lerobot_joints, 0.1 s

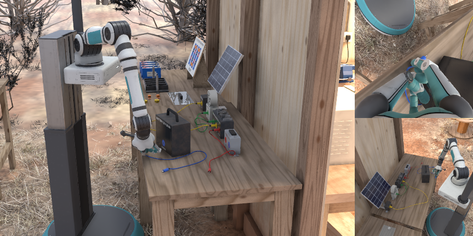R joints 47 68 90 21 56 -94, 394 -245 24, -12 57 -81, 88 44 18, 31, tips 0 32 90, 7 -7 147, 3 11 147, -16 22 108, 18 6 106. Torso joints 872. Base. Camera 886 -2178 897, -16 93 -33, 99 17 -1
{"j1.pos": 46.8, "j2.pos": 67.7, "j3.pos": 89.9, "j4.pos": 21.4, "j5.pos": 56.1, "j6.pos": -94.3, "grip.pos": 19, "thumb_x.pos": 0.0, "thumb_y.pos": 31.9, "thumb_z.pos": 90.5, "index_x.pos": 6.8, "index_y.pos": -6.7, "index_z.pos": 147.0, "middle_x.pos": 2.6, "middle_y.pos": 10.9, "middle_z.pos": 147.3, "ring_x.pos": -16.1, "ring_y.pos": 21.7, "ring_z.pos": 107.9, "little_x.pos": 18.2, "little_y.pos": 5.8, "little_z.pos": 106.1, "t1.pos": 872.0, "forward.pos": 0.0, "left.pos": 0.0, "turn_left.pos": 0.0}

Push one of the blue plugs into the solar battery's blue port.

{"j1.pos": 46.8, "j2.pos": 67.3, "j3.pos": 90.2, "j4.pos": 21.3, "j5.pos": 56.2, "j6.pos": -94.2, "grip.pos": 10, "thumb_x.pos": 0.0, "thumb_y.pos": 27.9, "thumb_z.pos": 100.7, "index_x.pos": 1.4, "index_y.pos": -0.6, "index_z.pos": 143.5, "middle_x.pos": 4.5, "middle_y.pos": 4.8, "middle_z.pos": 145.6, "ring_x.pos": -16.1, "ring_y.pos": 21.8, "ring_z.pos": 107.9, "little_x.pos": 23.4, "little_y.pos": 7.9, "little_z.pos": 91.2, "t1.pos": 872.0, "forward.pos": 0.0, "left.pos": -0.1, "turn_left.pos": 0.0}
